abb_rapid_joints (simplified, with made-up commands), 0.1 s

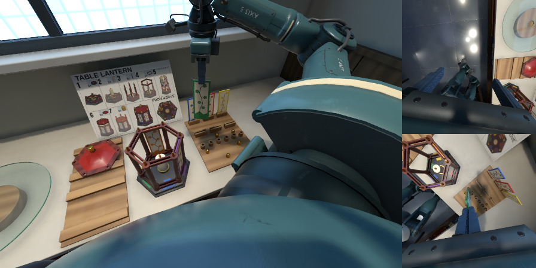R joints 94 80 -74 109 -83 108 -6, 378 -405 1124, 0 0 -100, 59 -81 0, 3. L joints 145 77 -111 123 -61 112 -87, 300 332 1200, -1 0 -100, 70 -71 0, 110. Torso joints 448. Base. Head -49 48. Camera 81 -60 1375, 44 -51 -74, -76 -66 0
T_ROB_R: MoveAbsJ [94.2,80.1,-74.1,109.0,-82.6,108.4,-5.8], v10, fine, tool0;
T_ROB_R: g_MoveTo 2.8;
T_ROB_L: MoveAbsJ [145.3,77.3,-110.8,122.5,-61.0,111.5,-86.8], v10, fine, tool0;
T_ROB_L: g_MoveTo 110.0;
Set_torso [448.1];
Set_base [0.0,0.0,0.0];
Set_head [-49.1,47.7];

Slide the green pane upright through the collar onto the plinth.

T_ROB_R: MoveAbsJ [99.5,73.0,-75.9,110.9,-78.4,110.1,11.3], v400, fine, tool0;
T_ROB_R: g_MoveTo 0.0;
T_ROB_L: MoveAbsJ [145.4,77.2,-110.7,122.3,-60.7,111.7,-86.8], v20, fine, tool0;
Set_torso [445.6];
Set_base [-0.1,0.1,0.0];
Set_head [-49.0,47.7];
